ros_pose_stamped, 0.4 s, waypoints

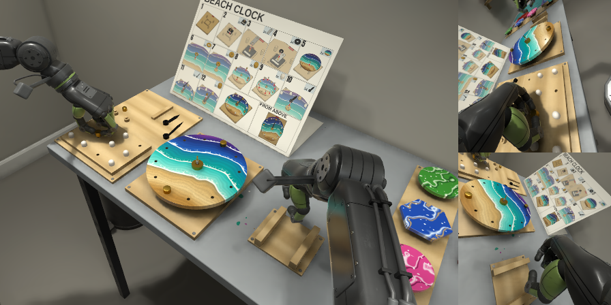R 555 -124 77, 0 0 -100, 52 85 0, 10, tips 18 29 106, 17 65 108, 6 44 74, -10 40 66, -21 39 59. L 369 337 14, -1 1 -100, -70 72 1, 4, tips 18 -33 105, 19 -60 107, 7 -44 71, -10 -40 63, -21 -40 57. Base. Camera 204 -349 571, 48 56 -68, 79 -61 6
right_pose: {position: {x: 0.5550, y: -0.1237, z: 0.0772}, orientation: {x: 0.270, y: 0.963, z: 0.001, w: 0.000}}
right_gripper: {position: 0.0098}
right_thumb: {thumb_x: 0.0178, thumb_y: 0.0294, thumb_z: 0.1061}
right_index: {index_x: 0.0175, index_y: 0.0648, index_z: 0.1078}
right_middle: {middle_x: 0.0062, middle_y: 0.0437, middle_z: 0.0743}
right_ring: {ring_x: -0.0101, ring_y: 0.0402, ring_z: 0.0657}
right_little: {little_x: -0.0212, little_y: 0.0395, little_z: 0.0592}
left_pose: {position: {x: 0.3689, y: 0.3372, z: 0.0140}, orientation: {x: 0.376, y: -0.926, z: -0.005, w: 0.001}}
left_gripper: {position: 0.0043}
left_thumb: {thumb_x: 0.0179, thumb_y: -0.0326, thumb_z: 0.1054}
left_index: {index_x: 0.0186, index_y: -0.0598, index_z: 0.1072}
left_middle: {middle_x: 0.0066, middle_y: -0.0440, middle_z: 0.0714}
left_ring: {ring_x: -0.0095, ring_y: -0.0402, ring_z: 0.0632}
left_little: {little_x: -0.0209, little_y: -0.0397, little_z: 0.0567}
base: {forward: 0.0000, left: 0.0000, turn_left: 0.000}

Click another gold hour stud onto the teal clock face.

right_pose: {position: {x: 0.5551, y: -0.1239, z: 0.0772}, orientation: {x: 0.270, y: 0.963, z: 0.001, w: 0.000}}
right_gripper: {position: 0.0103}
right_thumb: {thumb_x: 0.0178, thumb_y: 0.0300, thumb_z: 0.1064}
right_index: {index_x: 0.0173, index_y: 0.0645, index_z: 0.1077}
right_middle: {middle_x: 0.0061, middle_y: 0.0438, middle_z: 0.0743}
right_ring: {ring_x: -0.0101, ring_y: 0.0409, ring_z: 0.0651}
right_little: {little_x: -0.0209, little_y: 0.0395, little_z: 0.0590}
left_pose: {position: {x: 0.3759, y: 0.3217, z: 0.0742}, orientation: {x: 0.376, y: -0.927, z: -0.005, w: 0.001}}
left_gripper: {position: 0.0000}
left_thumb: {thumb_x: 0.0182, thumb_y: -0.0367, thumb_z: 0.1039}
left_index: {index_x: 0.0192, index_y: -0.0549, index_z: 0.1055}
left_middle: {middle_x: 0.0066, middle_y: -0.0440, middle_z: 0.0668}
left_ring: {ring_x: -0.0095, ring_y: -0.0401, ring_z: 0.0588}
left_little: {little_x: -0.0209, little_y: -0.0397, little_z: 0.0547}
